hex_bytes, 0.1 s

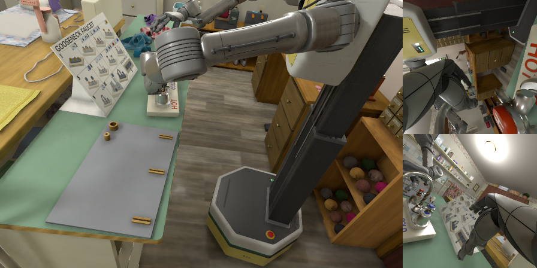R -130 449 1214, -40 79 -47, -52 -62 -60, 104, tips 9 -10 133, 25 112 135, 6 113 135, -11 113 131. L -2 503 958, 7 46 88, -100 0 8, 21, tips 14 -24 134, 16 -77 135, 7 -47 80, -11 -44 71. Base. Camera 1479, 8 66 75, 99 -12 0

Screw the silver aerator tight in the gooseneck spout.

8068057FF8008008000008008008008008008008008008008008008008017FD7FA800800800CA3800800800800800800800800800800800800800800800
